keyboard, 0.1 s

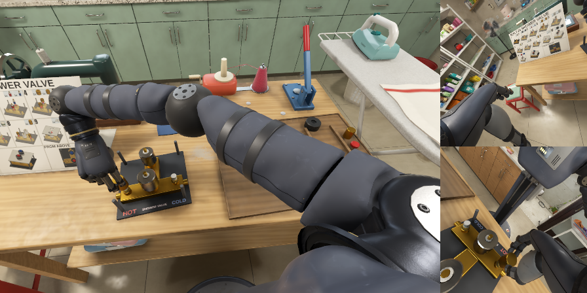R -280 484 290, 0 100 0, 46 0 -89, 22, tips 15 27 124, 24 64 125, 6 64 125, -10 43 56, -22 42 51. L -524 280 -102, 0 100 0, 65 0 -76, 96, tips 15 12 123, 21 -106 124, 4 -106 125, -13 -107 122, -28 -104 102. Base. Head -30 50. Camera 594, 0 77 64, 100 0 0

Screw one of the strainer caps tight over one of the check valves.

R> f8 x15
